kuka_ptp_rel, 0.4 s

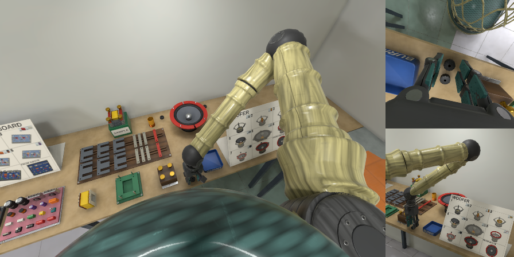R joints 98 32 37 135 -125 -52 110, 420 -128 41, 1 0 -100, -3 100 0, 40. Torso joints 783. Base. Head -19 52. Camera 122 -25 844, 58 -20 -79, -33 -94 0

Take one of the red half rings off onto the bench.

PTP_REL {A1 11.28, A2 4.11, A3 -1.09, A4 1.92, A5 12.05, A6 3.52, A7 -10.46}
